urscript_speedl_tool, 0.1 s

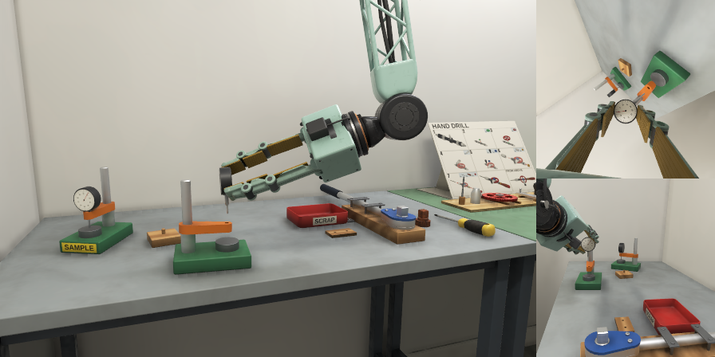R -65 137 769, -93 35 11, 15 63 -76, 53. Camera 317, 0 18 98, 100 1 0

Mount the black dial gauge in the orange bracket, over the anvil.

speedl(in_tool([0.011, 0.013, 0.005, 0.00, 0.00, 0.00]), a=5)
rq_move(191)
